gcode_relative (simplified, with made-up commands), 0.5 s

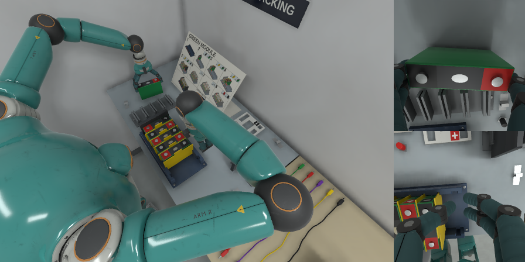R 393 -165 180, 12 -7 -99, -27 -96 4, 10, tips 0 -14 145, 12 13 147, -12 13 147. L 537 323 82, 0 0 -100, 91 -41 0, 126, tips 0 73 146, 12 -70 146, -12 -71 146. Base. Camera 143 -369 770, 40 36 -84, 64 -77 -2

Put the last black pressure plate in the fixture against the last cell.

T1 G91 G1 X86.6 Y-106.2 Z-4.1 A2.7 B5.1 C0.9 S12.2
T1 M100 (thumb) 0.0 -1.2 0.0
T2 G91 G1 X-11.8 Y-18.7 Z44.1 A-0.2 B-0.5 C4.2 S111.0
T2 M100 (thumb) 0.0 -1.9 0.3
T2 M100 (index) 0.0 3.4 -0.9
T2 M100 (middle) 0.0 3.4 -0.9
